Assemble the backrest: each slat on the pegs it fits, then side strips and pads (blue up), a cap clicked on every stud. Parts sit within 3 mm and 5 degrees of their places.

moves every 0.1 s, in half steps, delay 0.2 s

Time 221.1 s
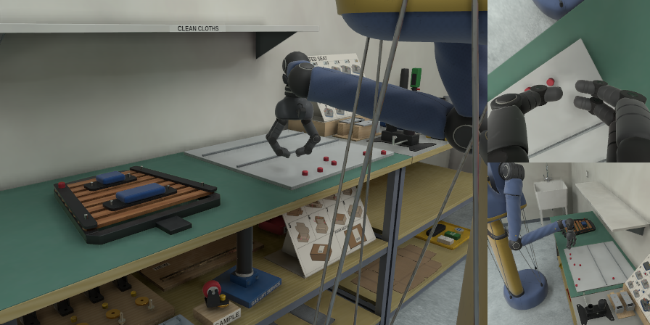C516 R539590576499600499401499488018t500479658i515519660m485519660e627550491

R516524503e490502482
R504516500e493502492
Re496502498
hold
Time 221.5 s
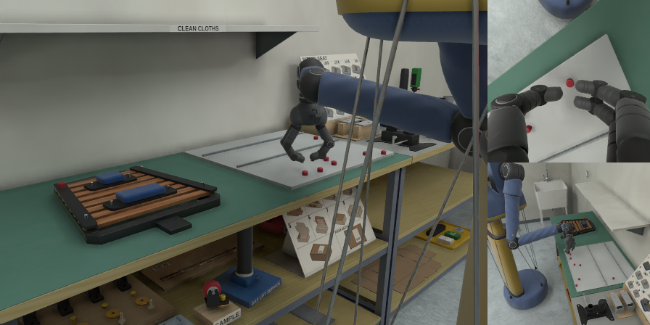C516 R548595579500600499401500489018t500479658i515519660m485519660e626550484

hold
hold
hold
R499498497
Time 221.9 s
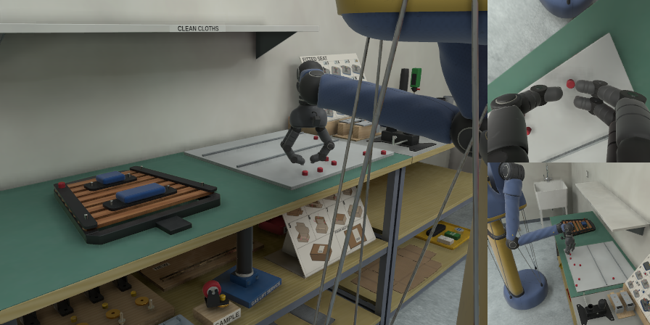C516 R548596579500600500401500489018t500479658i515519660m485519660e626550484

hold
R498498499
hold
R499498497
R499500497
R501508498
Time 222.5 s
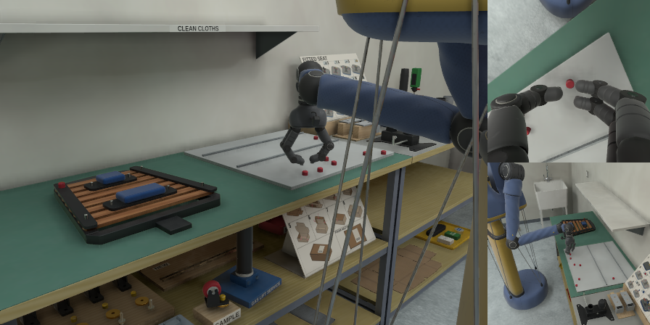C516 R548596579500600500401500489018t500479658i515519660m485519660e626550484

R499518497
R499524497
R499524497502500501500
R501522498e479504484
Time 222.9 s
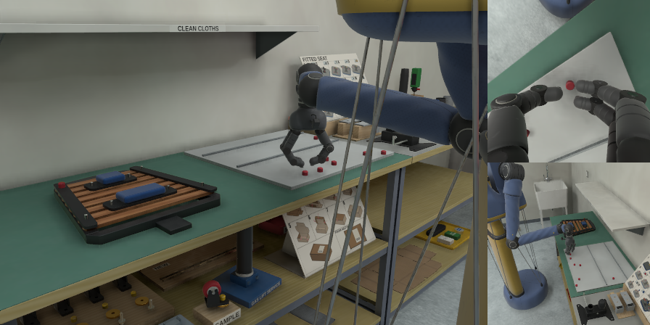C516 R548599579500600500401500489018t500479658i515519660m485519660e624551482

R501518498e483504490
R501516498e484504491
R501514498e486504491
hold
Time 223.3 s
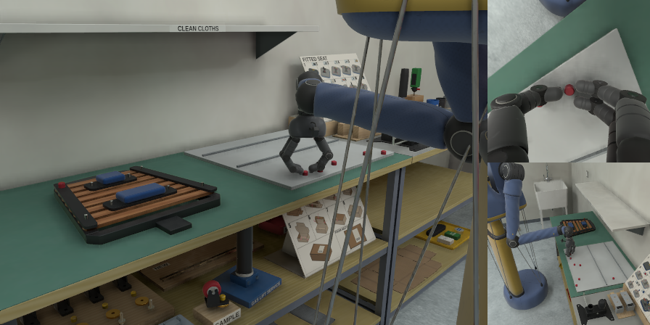C516 R547604579500600500401500489018t500479658i515519660m485519660e621552479

R501502498
hold
Rt500500501
Rt500504501i500496501m500496501
R501500498t500505500
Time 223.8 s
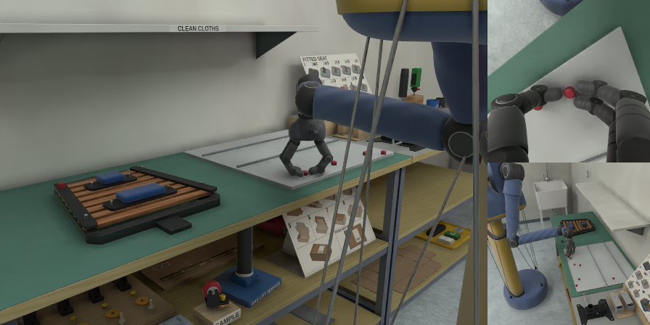C516 R547606579500600500401500489018t500479658i515519660m485519660e619552478

Ri500495500m500495500
Rt500504500i500495500m500495500
Ri500495500m500495500
Rt500498500i500501500m500495500
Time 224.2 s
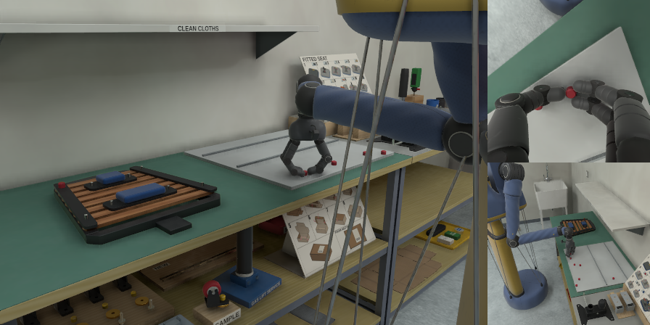C516 R547606579500600500401500489009t500483658i515515660m485515660e620552478

R501500498t500499500i500500499m500500499
Rt500502499i500498499m500500499
hold
Rt500503499
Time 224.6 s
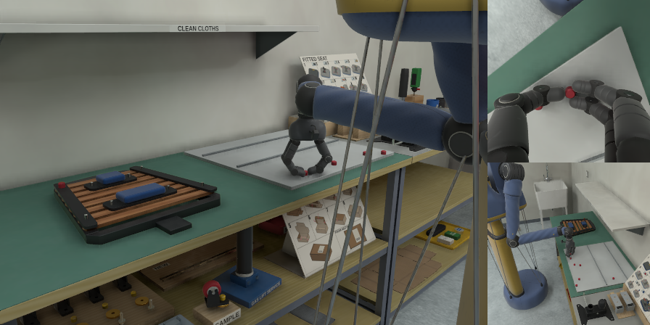C516 R548606579500600500401500489008t500483658i515514659m485512660e620552478

R499498497m500498500
R499496497
R499482497
R499464497
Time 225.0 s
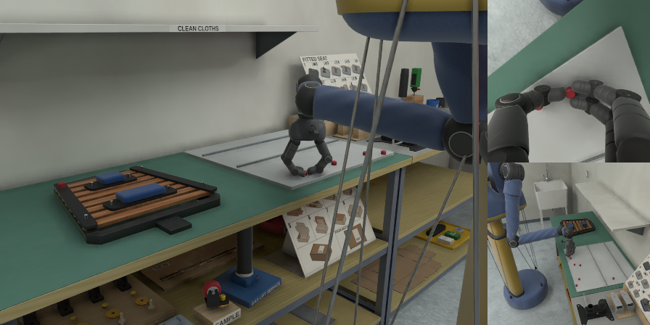C516 R548606579500600500401500489006t500484658i515514660m485513660e620552478

R495446497
R483438499
R455444497e510496564
R429456496499498502500e489500572
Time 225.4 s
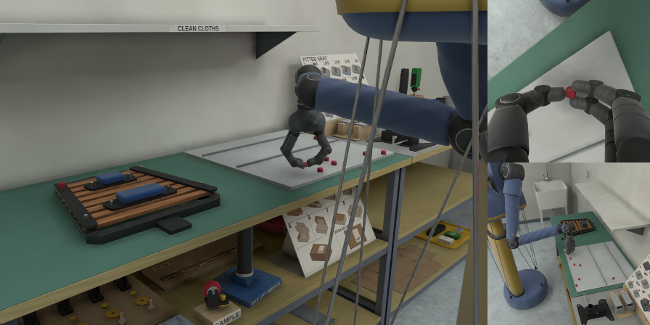C516 R546597579500600501401500489006t500484658i515514660m485512660e624551482

R407474497499496502500e465506567
R393490497e442512559
R390496495498498499500
R390496495499496502500
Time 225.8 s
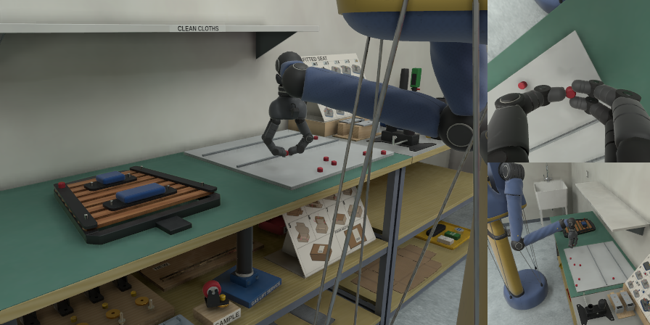C516 R530590578500600501401500487006t500484658i515514660m485512660e625550498

R392498496499496502500
R392496495499496502500
R392496495499496502500e414506533
R392496495e411504532
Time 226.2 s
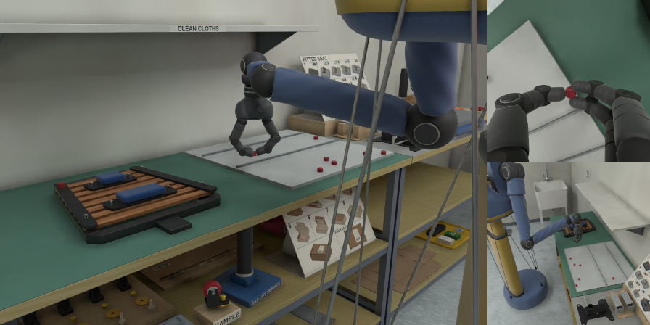C516 R506590578501600500401501485006t500484658i515514660m485512660e610552510

R392496496501496503500e409504526
R392496496e406502518
R392496495499496502500e403498515
R393496493499496502500e403496510
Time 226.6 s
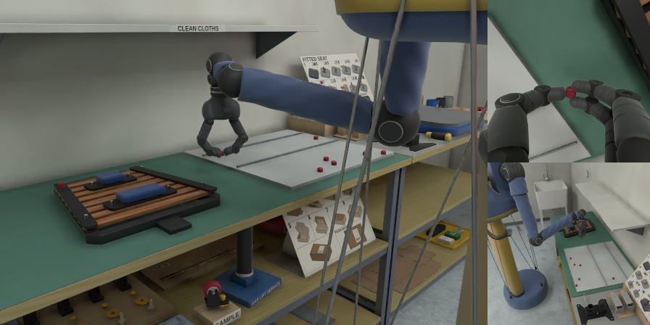C516 R481590578501600500402501482006t500484658i515514660m485512660e592552519

R392496495e403494506
R392494495501496503500e402490503
R394494495e400486502
R396496496501496503500e400482498
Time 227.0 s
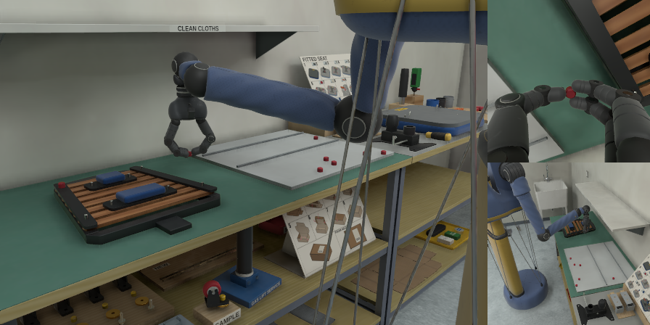C516 R457590577501600500402501480006t500484658i515514660m485512660e571551523

R399496495e403480495
R408498495501498503500e409480491
R425502496501498503500e424482489
R443508496
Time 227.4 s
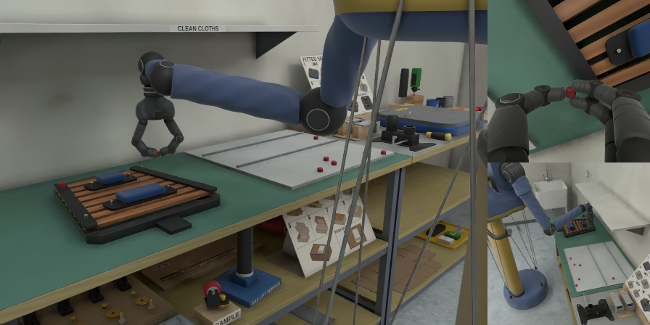C516 R434590577501600500403501477006t500484658i515514660m485512660e549547525

R465512495501498503500
R484514497
R495508497
hold
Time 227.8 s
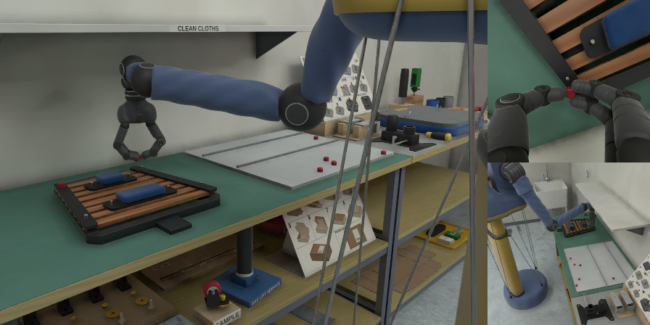C516 R423593576501600500403501476006t500484658i515514660m485512660e537544523

hold
hold
hold
hold
hold
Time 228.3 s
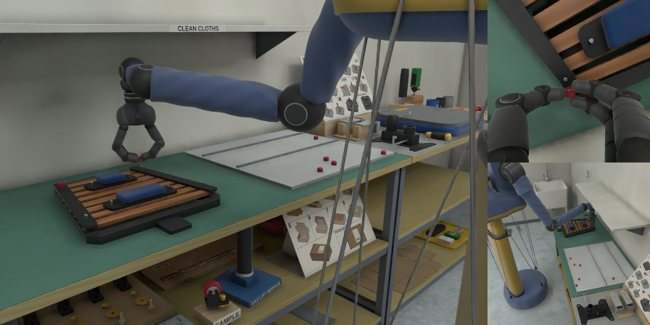C516 R422594576500600500403500476006t500484658i515514660m485512660e536544521

R503496499
R504494500
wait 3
R508500488
R515502481
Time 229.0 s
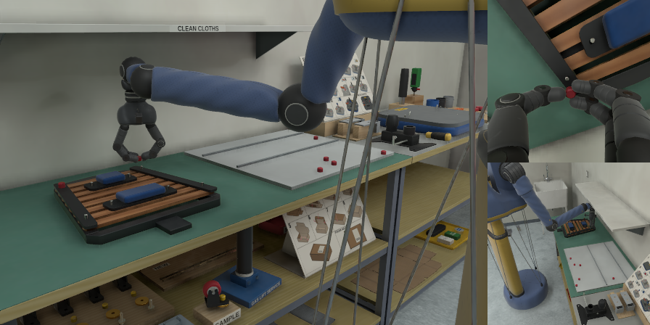C516 R423593576500600500403500476006t500484658i515514660m485512660e537544522

R517506482
R513508486
R509510491498502499500
R503510495
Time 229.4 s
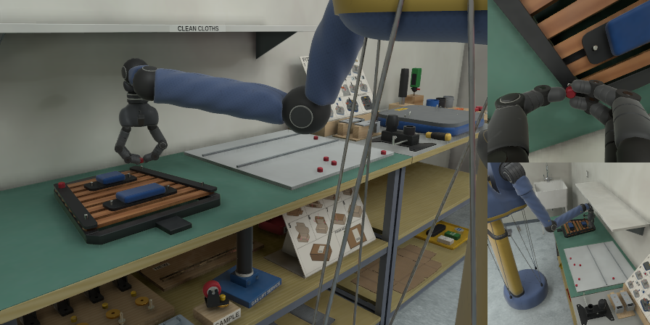C516 R425594574500600500403500476006t500484658i515514660m485512660e539545520

R501510498t500502500i500497499m500498499
R501510498
hold
hold
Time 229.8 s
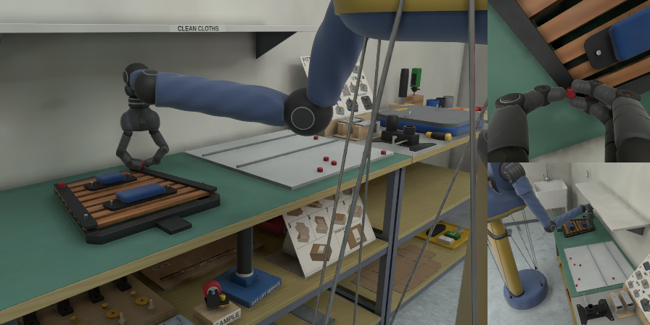C516 R426597573500600499403500477006t500484658i515514660m485512660e540546519

hold
hold
Ri500498499
Rt500499500i500499500m500499500
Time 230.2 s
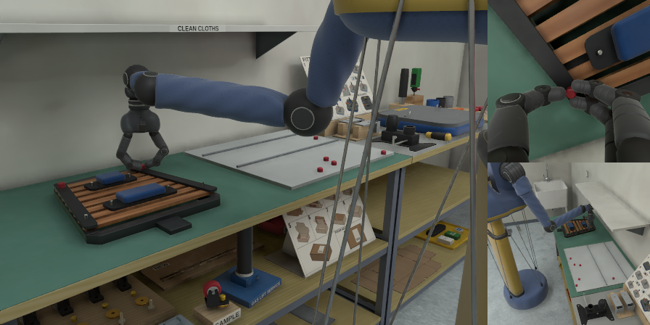C516 R426598573500600499403500477006t500484659i515513660m485512660e540546518

Rt500498500i500502500m500502500
Rt500497500i500503500m500503500
R503498499t500497500i500503500m500504500
Rt500498500
Ri500502500
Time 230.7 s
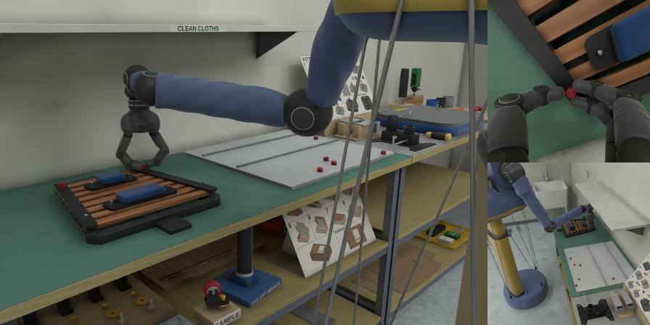C516 R426598573500600499403500477010t500482659i515516660m485514660e540546518

hold
R499490497
R501476498
R496470498m500501500
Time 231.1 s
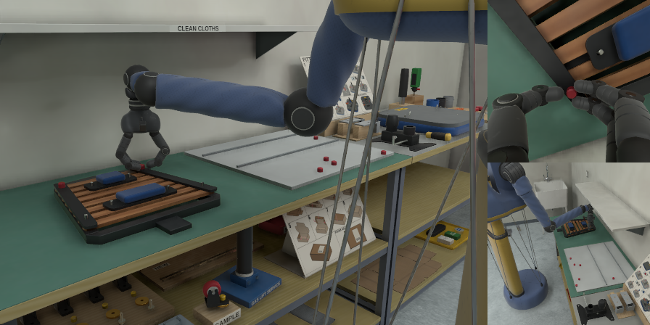C516 R426598573500600499403500477014t500480659i515518660m485516660e540546518

R487472494
R484484492
R485502493500498500500t500501500
R489514495
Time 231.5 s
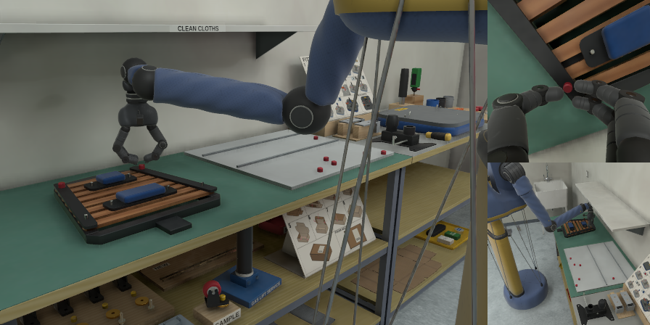C516 R424593572500600500403500477015t500480659i515518660m485517660e539545520

R495518496502500501500
R501520498
R503526497
R502532496t500497504
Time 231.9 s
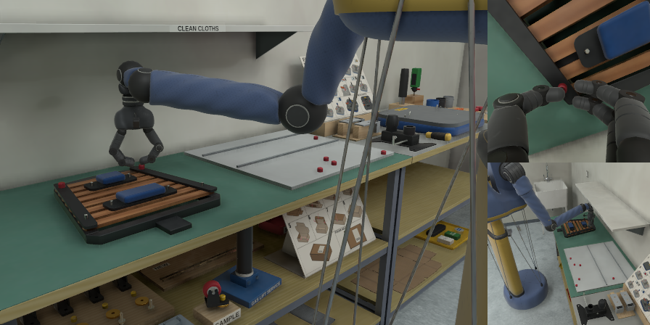C516 R422596572500600500403500476012t500483656i515518660m485517660e537545519

R500536496t500496506
R499536497t500495509
Rt500494511
Rt500493512
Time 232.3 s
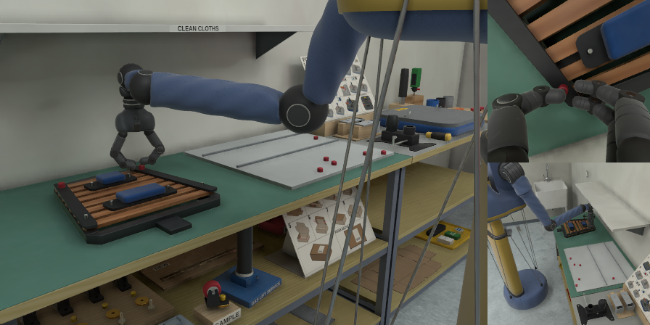C516 R422598572500600501403501476011t500484651i515518660m485517660e536545518

Rt500493513
Rt500492515
Rt500491515
Rt500490516
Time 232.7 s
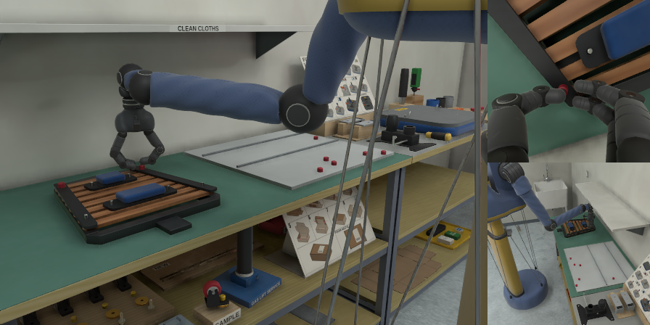C516 R422597572501600501403501476011t500484652i515518660m485517660e536544519

hold
Rt500489516
R500532496t500486515i500502500m500502500
R500518496t500485515
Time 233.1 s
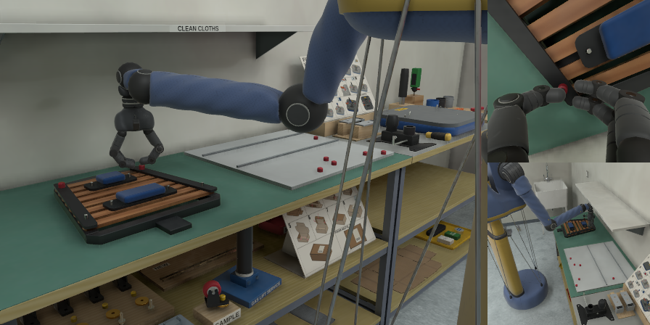C516 R422597572501600501403501476011t500484655i515518660m485517660e536544519

R502500496t500483514m500502500
R505478498
R529466500t500484510
R563468503t500489505e552512515
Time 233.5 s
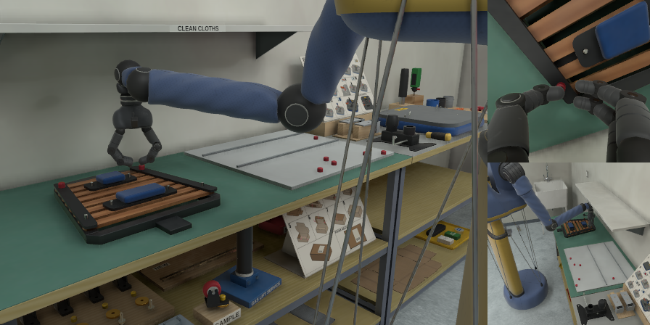C516 R421594572501600501403501476017t500480662i515520660m485519660e536544520

R586474504t500505494
R598486508t500511490
R604496508t500511490
R604500508
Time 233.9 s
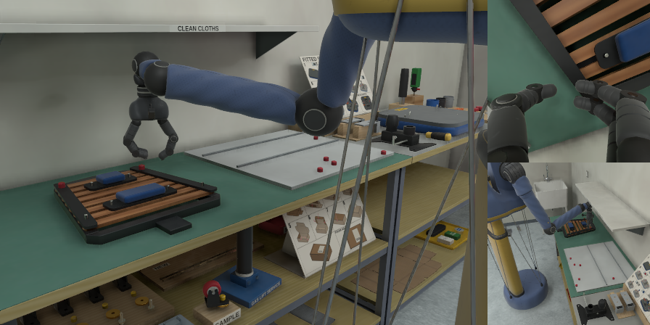C516 R438589574499600500403499476024t500473665i515520660m485519660e552548523

R603500510
R605500511t500501499e581510496
R606500509e581508496
R606500509e580506488
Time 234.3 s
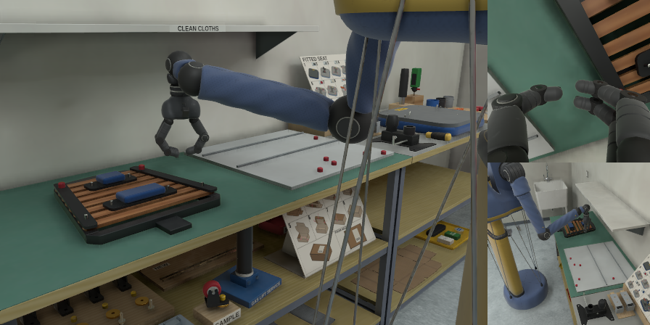C516 R458589576499600500403499476019t500478659i515520660m485519660e567551522

R604498508
R603498510
R603500510
R603500510e571500475
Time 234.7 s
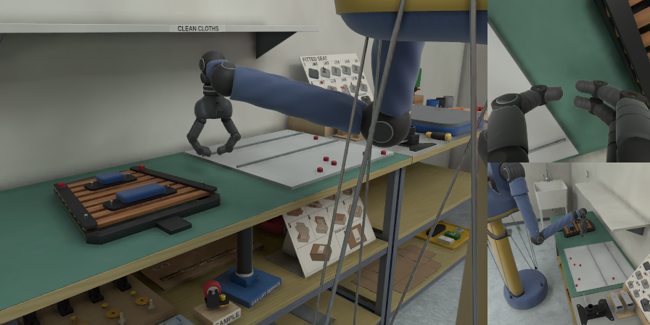C516 R481589578499600500403499476018t500479659i515520660m485519660e586553518

R604498508e569498475
R604498508e565496468
R603498510e561496464
R603498510e557494462
